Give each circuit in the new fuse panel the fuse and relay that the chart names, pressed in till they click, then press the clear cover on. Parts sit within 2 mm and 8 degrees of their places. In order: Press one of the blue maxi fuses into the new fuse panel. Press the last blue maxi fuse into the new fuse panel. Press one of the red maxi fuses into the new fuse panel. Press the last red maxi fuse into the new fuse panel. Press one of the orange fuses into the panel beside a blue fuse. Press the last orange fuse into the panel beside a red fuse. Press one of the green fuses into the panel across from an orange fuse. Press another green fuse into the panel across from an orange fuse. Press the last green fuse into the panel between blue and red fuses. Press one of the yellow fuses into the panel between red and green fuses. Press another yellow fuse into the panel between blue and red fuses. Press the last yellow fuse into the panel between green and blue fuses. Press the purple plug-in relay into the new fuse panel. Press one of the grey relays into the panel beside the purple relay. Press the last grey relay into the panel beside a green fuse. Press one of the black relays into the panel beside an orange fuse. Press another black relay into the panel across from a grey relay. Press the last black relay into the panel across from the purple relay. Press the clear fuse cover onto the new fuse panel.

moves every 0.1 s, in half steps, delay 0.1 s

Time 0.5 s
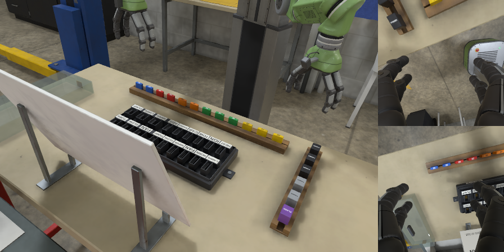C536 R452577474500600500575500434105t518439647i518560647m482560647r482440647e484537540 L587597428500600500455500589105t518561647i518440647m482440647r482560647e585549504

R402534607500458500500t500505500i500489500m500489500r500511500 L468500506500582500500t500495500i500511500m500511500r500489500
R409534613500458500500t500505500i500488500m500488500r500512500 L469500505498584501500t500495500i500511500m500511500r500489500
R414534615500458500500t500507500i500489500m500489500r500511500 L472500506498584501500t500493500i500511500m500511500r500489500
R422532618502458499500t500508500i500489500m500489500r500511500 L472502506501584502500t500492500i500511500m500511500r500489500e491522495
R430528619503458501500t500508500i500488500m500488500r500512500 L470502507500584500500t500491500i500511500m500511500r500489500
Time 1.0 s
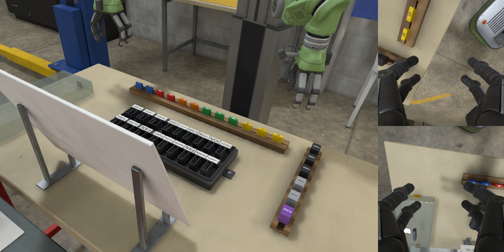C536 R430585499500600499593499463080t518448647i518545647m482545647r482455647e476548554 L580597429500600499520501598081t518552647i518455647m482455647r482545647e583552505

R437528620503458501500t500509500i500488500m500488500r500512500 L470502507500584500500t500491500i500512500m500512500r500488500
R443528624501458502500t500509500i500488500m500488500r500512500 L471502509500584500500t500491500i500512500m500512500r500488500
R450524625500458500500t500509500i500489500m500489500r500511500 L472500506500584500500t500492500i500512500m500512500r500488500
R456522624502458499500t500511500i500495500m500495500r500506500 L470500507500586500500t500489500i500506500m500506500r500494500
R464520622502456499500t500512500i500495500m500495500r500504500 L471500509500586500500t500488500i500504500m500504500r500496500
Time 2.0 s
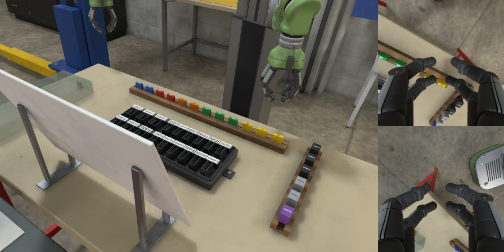C536 R409597561500600499593500537026t518475646i518518645m482518645r482482645e475560589 L565599432500600500599500485027t518524646i518482645m482482645r482518645e578559504

R506510616503458501500 L472502511501584502500
R509508615503458501500 L472500511500584500500
R516504610502458499500 L474500510500586500500
R521504603502460499500 L474500510500586500500
R521502583502468499500 L475500512500584500500
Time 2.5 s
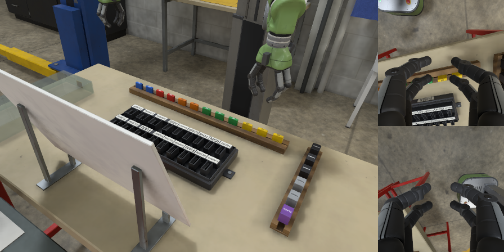C536 R411599592500600500570500571032t518476646i518524646m482524646r482476646e484561604 L556599435500600500555500416033t518524647i518476647m482476647r482524647e575563504

R516500559500476500500 L474502514500584500500
R510498531500486500500 L473500513501584502500
R506500513 L475500512501584502500
Re506464499 L475500512500584500500e496470515
L475500514500584500500
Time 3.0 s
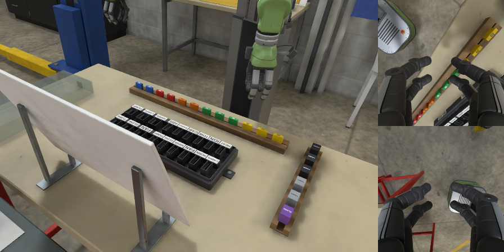C536 R414599600500600500562500579032t518476646i518524646m482524646r482476646e487560607 L550599437500600501490501400033t518524647i518476647m482476647r482524647e574564505

L475498514498584501500
L477498513498582501500
L481498511500566500500
L488500508500546500500
L494500505501526502500
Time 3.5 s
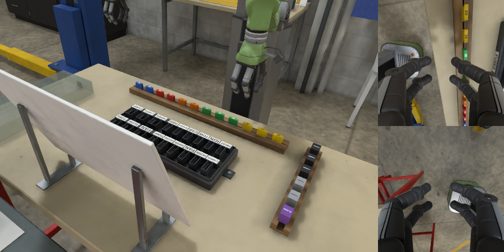C536 R414599601500600500562500578032t518476646i518524646m482524646r482476646e487560607 L544599440501600500431500428033t518524647i518476647m482476647r482524647e572562507

hold
hold
hold
L501500502500500500500
hold
hold
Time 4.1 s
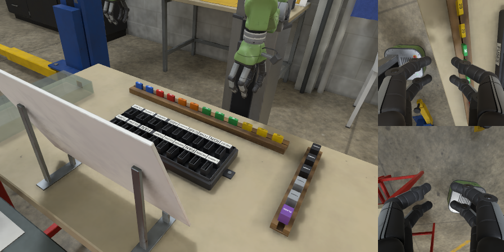C536 R414599600500600500562500578032t518476646i518524646m482524646r482476646e487560607 L543599441500600500425500434033t518524647i518476647m482476647r482524647e572563507

L503498501
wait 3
B503501503
R503498501 B512505512
B524510524
B535514534
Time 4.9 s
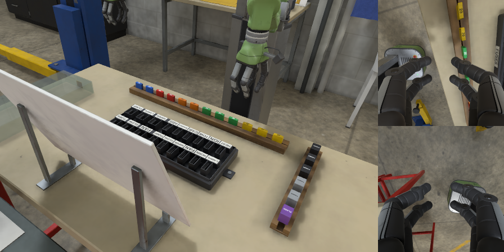C536 R412599593500600499559501580032t518476646i518524646m482524646r482476646e484560599 L546598437500600499427500431033t518524647i518476647m482476647r482524647e572563503

R497500488 B543518542
B549521548
B550522550
B548520548
B542518542
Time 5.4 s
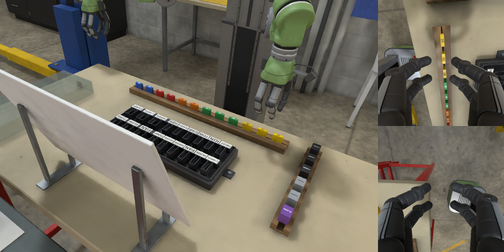C536 R402600546500600500547500588032t518476646i518524646m482524646r482476646e474560570 L558600412500600501438501421033t518524647i518476647m482476647r482524647e574563486

B534515535
B523510524
B512504512
hold
hold
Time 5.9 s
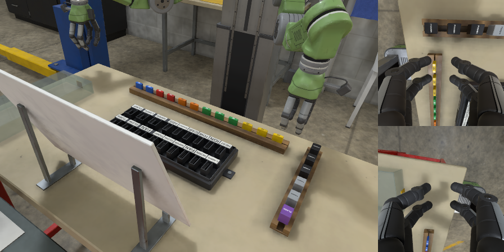C536 R401599518500600500539500592032t518476646i518524646m482524646r482476646e470560545 L569600399500600501446500416033t518524647i518476647m482476647r482524647e578563473

hold
hold
hold
hold
hold
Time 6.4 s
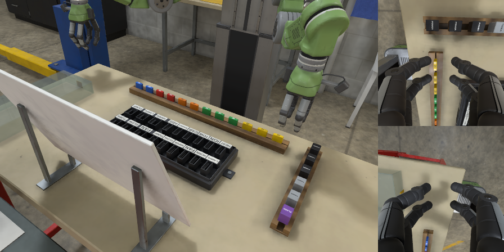C536 R401599520500600500539500592032t518476646i518524646m482524646r482476646e469560545 L568599400500600500446500416033t518524647i518476647m482476647r482524647e578563472

hold
R503498506500500500500
hold
E494500
E474502
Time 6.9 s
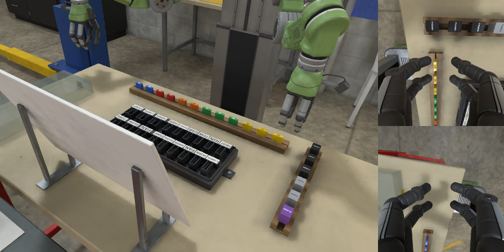C536 R401599520500600500539500592032t518476646i518524646m482524646r482476646e470560545 L568599400500600500446500416033t518524647i518476647m482476647r482524647e578563472

E444504
E420506
R500498502 E414507
E433505
hold
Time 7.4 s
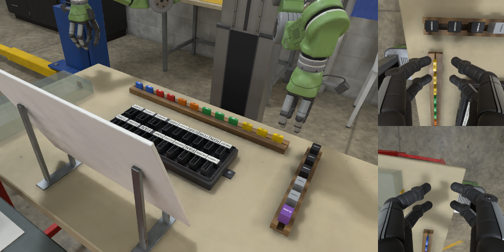C536 R401599520500600500539500592032t518476646i518524646m482524646r482476646e470560545 L568599400500600500446500416033t518524647i518476647m482476647r482524647e578563472

hold
hold
hold
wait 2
L499500503t500499500i500501500m500501500r500499500
L488506510t500495500i500506500m500506500r500494500
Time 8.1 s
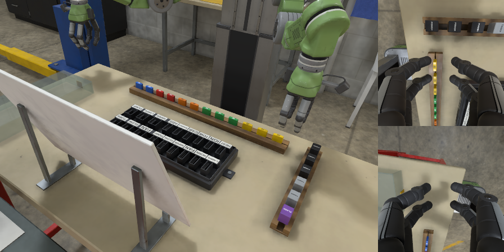C536 R401599520500600500539500592032t518476646i518524646m482524646r482476646e469560545 L568599400500600500446500416033t518524647i518476647m482476647r482524647e578563472

L472514523e493502519
L448518541t500495500i500506500m500506500r500494500
L424516556t500496499i500506498m500506498r500494498
L410510567t500488496i500518493m500518493r500482493
L405502570t500499500i500500501m500500501r500500501
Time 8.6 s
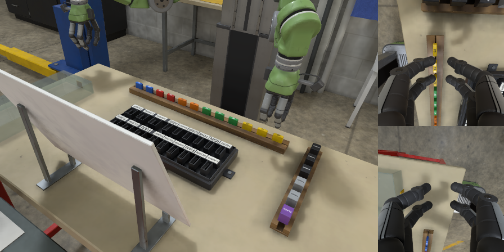C536 R401599520500600500539500592032t518476646i518524646m482524646r482476646e470560545 L556603409500600500446500416016t518517646i518485646m482485646r482515646e576564479

L405500570i500495502m500495502r500505502
L404500569
L404500569
L404500569
L405500570
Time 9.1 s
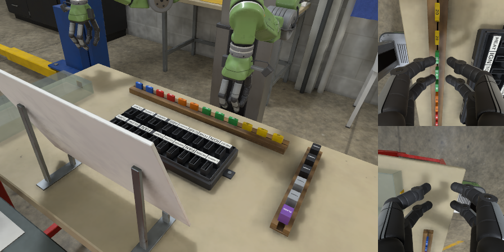C536 R401599520500600500539500592032t518476646i518524646m482524646r482476646e470560545 L531603427501600499446500416018t518517646i518483647m482483647r482517647e573563488

L403498572
L403498572
L402498570
L402498570
L404498569
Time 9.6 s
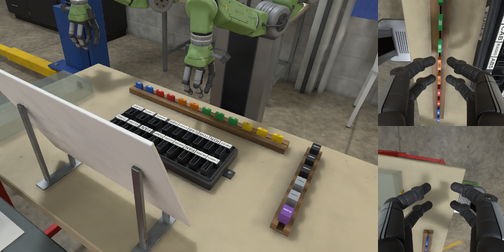C536 R401599520500600500539500592032t518476646i518524646m482524646r482476646e470560545 L503603447501600500446500416018t518517646i518483647m482483647r482517647e564560490

L404498569
L404498569
L404498569
L404498569
L404496569
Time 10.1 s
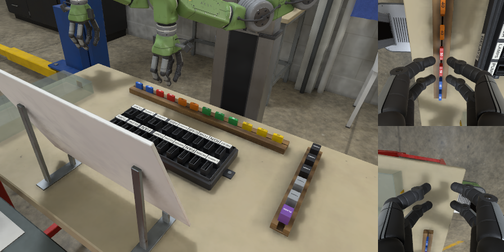C536 R400599520500600500539500592032t518476646i518524646m482524646r482476646e470560545 L478604465501600500446500416018t518517646i518483647m482483647r482517647e549556490

Re499502498 L404498569e428468510
L407504569e428472513
L414510562
L436518548499498503500
L457522530
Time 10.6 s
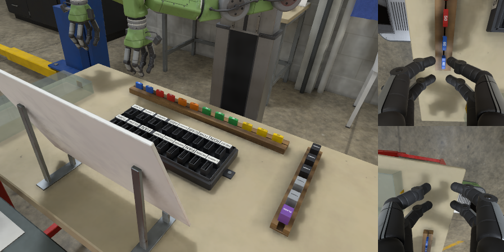C536 R400599520500600500539500592032t518476646i518524646m482524646r482476646e470560545 L455606481501600500446500416018t518517646i518483647m482483647r482517647e531550494

L483522514
L496516505
L503508501
hold
hold
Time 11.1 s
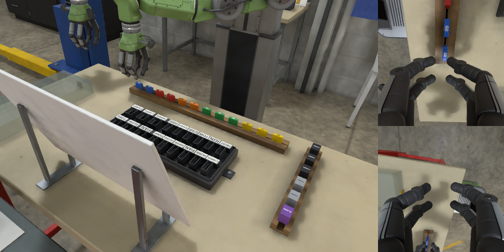C536 R401599520500600500539500592032t518476646i518524646m482524646r482476646e470560545 L452610483500600500446500416018t518517646i518483647m482483647r482517647e529550494

hold
hold
hold
L506498498
hold
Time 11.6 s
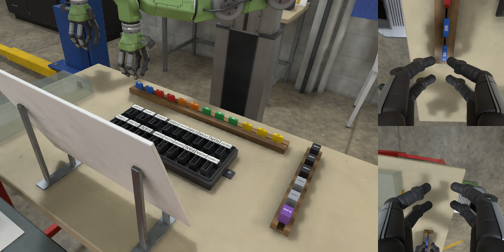C536 R400599520500600500539500592032t518476646i518524646m482524646r482476646e469560545 L452610482500600500446500416018t518517646i518483647m482483647r482517647e529551494

hold
hold
L497486499505494504500
L489470498510488508500
L476452492517476515500
L460442485524462523500
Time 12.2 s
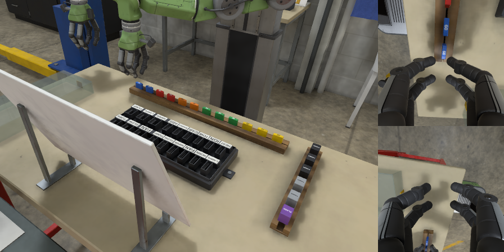C536 R400599520500600500539500592032t518476646i518524646m482524646r482476646e469560545 L451606482496600504451502413018t518517646i518483647m482483647r482517647e529549492

L444450479537446531500
L427460475546436539500
L414458470554430544500
L405440463559426548500
L405424459563426550500
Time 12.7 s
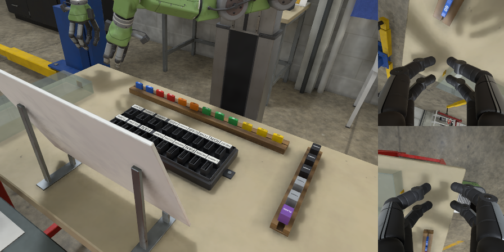C536 R400599520500600500539500592032t518476646i518524646m482524646r482476646e469560545 L434595477463589526491525403018t518517646i518483647m482483647r482517647e530548485

L411412457565428549500
L420400456568432547500
L429394456570436546500
L439392453572442546500
L450394451574444545500
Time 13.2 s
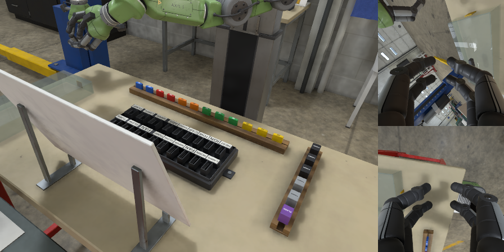C536 R400599520500600500539500592032t518476646i518524646m482524646r482476646e470560545 L408568465414542528523581446018t518517646i518483647m482483647r482517647e532551480

L460398449577448543500
L470404450579452542500
L482412450582456542500
L491426449583458540500
L501442450583460537500
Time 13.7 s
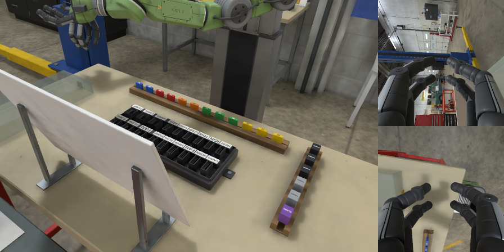C536 R400599520500600500539500592032t518476646i518524646m482524646r482476646e470560545 L399545452400501504501599511018t518517646i518483647m482483647r482517647e532553481

L508456450585462536500
L515476453587464535500
L519492452588464534500
L525512458589464531500
L530528462589464528500e491478520
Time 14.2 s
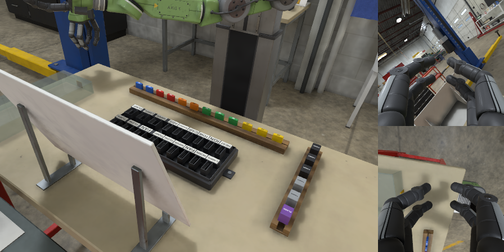C536 R400599520500600500539500592032t518476646i518524646m482524646r482476646e470560545 L400535438408483464462561570018t518517646i518483647m482483647r482517647e531548485

L534550468587462525500e491486520
L539566475588462522500
R503498501 L545578485590460521500
L550590496588458519500
L554596510586454516500
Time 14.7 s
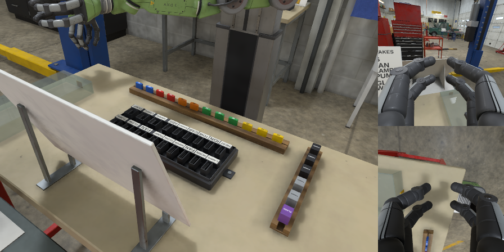C536 R400599520500600500539500592032t518476646i518524646m482524646r482476646e470560545 L409549429427507432432488572018t518517646i518483647m482483647r482517647e530544490

L558604524586452511500
L561606539586452509500
L565604553586450504500
L569600570584448501500
L573592584582444498500e491494504
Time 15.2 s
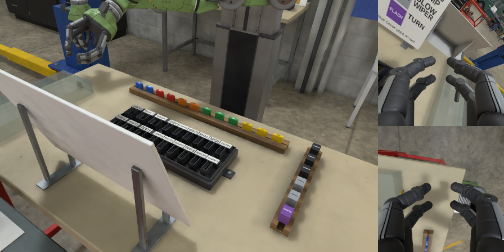C536 R400599520500600500539500592032t518476646i518524646m482524646r482476646e470560545 L424576435454555430417445512018t518517646i518483647m482483647r482517647e530541493

L575580599581444493500
L574566612581444489500
L570548617576446485500
L564536614566450481500e489494498
L552542600555460482500
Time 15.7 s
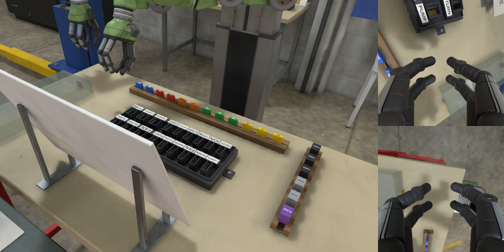C536 R400599520500600500539500592032t518476646i518524646m482524646r482476646e469560545 L444597464486595472430471434018t518517646i518483647m482483647r482517647e529540494

L541554583544470484500
L530550557530478488500
L518538536519486493500
L510520520509494496500
hold
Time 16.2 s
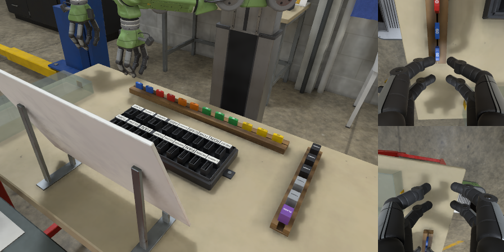C536 R400599520500600500539500592032t518476646i518524646m482524646r482476646e469560545 L452607480499600498445498417018t518517646i518483647m482483647r482517647e529543493

hold
hold
L503512501
L503526501
L504534500
L503530501t500498500i500503500m500503500r500497500
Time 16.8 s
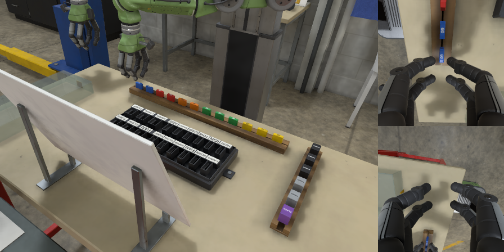C536 R400599520500600500539500592032t518476646i518524646m482524646r482476646e469560545 L452612481500600500445500416018t518517646i518483647m482483647r482517647e529545493

L503526501t500496500i500505500m500505500r500495500
L503518501t500496500i500505500m500505500r500495500
L504508500t500496500i500505500m500505500r500495500
Lt500496500i500505500m500505500r500495500
Lt500496500i500505500m500505500r500495500
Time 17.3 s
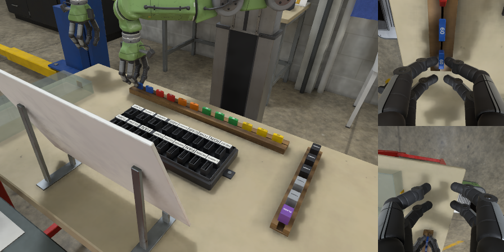C536 R400599520500600500539500592032t518476646i518524646m482524646r482476646e469560545 L452617481500600500445500416009t518512646i518488647m482488647r482512647e528547493

Lt500501500i500500499m500505500r500495500
Lt500499500i500502499m500503500r500497500
Lt500483492i500525487m500522488r500478488
Lt500468480i500543469m500540468r500460468
Lt500460468i500552450m500548450r500452450
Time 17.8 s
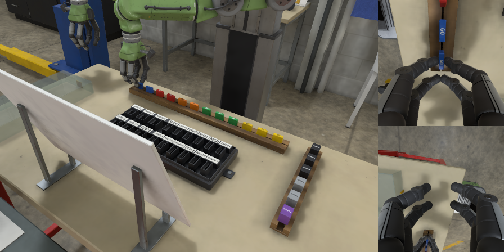C536 R400599520500600500539500592032t518476646i518524646m482524646r482476646e469560545 L452617481500600500445500416003t518510646i518491646m482495646r482505646e529547493

Lt500461469i500551451m500547452r500453452
Lt500462470m500547453r500453453
L503488501m500547454r500453454
L503476501t500463471
L503462501
